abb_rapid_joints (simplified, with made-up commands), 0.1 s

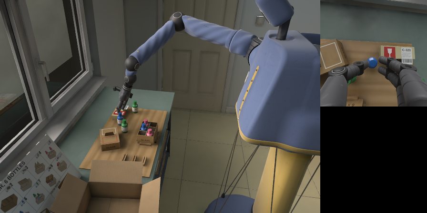R joints 101 32 -124 94 -56 -13 -118, 911 -236 143, 35 -9 -93, -4 -100 8, 24, tips 0 -24 176, 15 22 178, -15 23 178. Torso joints 739. Base. Camera 396 1185 1060, 14 -84 -52, -99 -17 1
MoveAbsJ [101.5,32.0,-123.9,93.8,-56.2,-13.1,-118.2], v10, fine, tool0;
g_MoveTo 23.8;
Set_thumb [0.0,-23.9,176.4];
Set_index [15.2,22.3,178.2];
Set_middle [-15.2,22.6,178.0];
Set_torso [738.6];
Set_base [0.0,0.0,0.0];

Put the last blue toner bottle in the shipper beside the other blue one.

MoveAbsJ [100.6,31.8,-124.1,93.1,-55.3,-13.4,-119.1], v40, fine, tool0;
g_MoveTo 28.3;
Set_thumb [0.0,-27.9,176.4];
Set_index [15.2,26.3,178.2];
Set_middle [-15.2,25.6,178.0];
Set_base [0.0,0.1,0.0];
